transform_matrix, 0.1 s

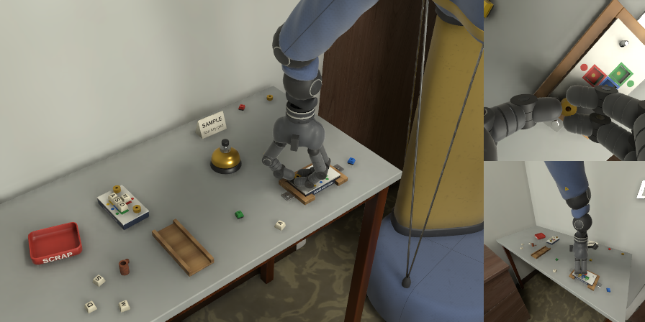R 294 -615 23, -1 0 -100, 36 93 0, 2, tips 0 -14 158, 15 11 160, -15 10 160. Camera 1293 -825 919, -77 7 -64, 9 100 0
matrix: -0.933 0.359 -0.005 0.294 0.359 0.933 0.005 -0.615 0.007 0.003 -1.000 0.023; gripper: 0.002; thumb: 0.000 -0.014 0.158; index: 0.015 0.011 0.160; middle: -0.015 0.010 0.160

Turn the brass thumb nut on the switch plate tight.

matrix: -0.700 0.714 -0.006 0.293 0.714 0.700 -0.001 -0.614 0.004 -0.005 -1.000 0.024; gripper: 0.000; thumb: 0.000 -0.010 0.156; index: 0.015 0.007 0.158; middle: -0.015 0.008 0.158
